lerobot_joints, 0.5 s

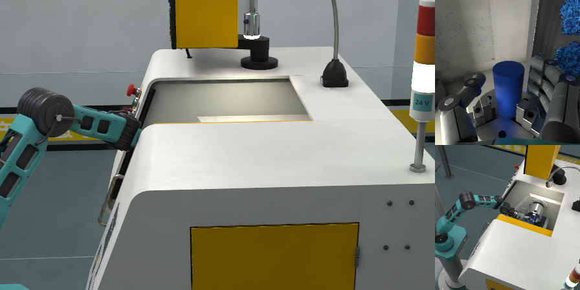R joints -40 36 89 35 -4 -161, 647 305 1142, 91 3 -41, -41 -5 -91, 57, tips 0 -36 122, 19 34 123, 0 36 123, -19 35 123. Camera 529 -1418 1871, 5 94 -35, 100 -5 -1
{"j1.pos": -40.3, "j2.pos": 35.8, "j3.pos": 88.9, "j4.pos": 34.9, "j5.pos": -3.9, "j6.pos": -161.2, "grip.pos": 54, "thumb_x.pos": 0.0, "thumb_y.pos": -36.3, "thumb_z.pos": 121.7, "index_x.pos": 19.3, "index_y.pos": 34.5, "index_z.pos": 122.9, "middle_x.pos": 0.0, "middle_y.pos": 35.8, "middle_z.pos": 123.3, "ring_x.pos": -19.3, "ring_y.pos": 34.9, "ring_z.pos": 123.2}

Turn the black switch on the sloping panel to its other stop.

{"j1.pos": -45.8, "j2.pos": 29.9, "j3.pos": 93.6, "j4.pos": 43.1, "j5.pos": 4.5, "j6.pos": -150.3, "grip.pos": 54, "thumb_x.pos": 0.0, "thumb_y.pos": -36.5, "thumb_z.pos": 121.7, "index_x.pos": 19.3, "index_y.pos": 34.4, "index_z.pos": 123.0, "middle_x.pos": 0.0, "middle_y.pos": 35.9, "middle_z.pos": 123.4, "ring_x.pos": -19.3, "ring_y.pos": 35.9, "ring_z.pos": 123.2}
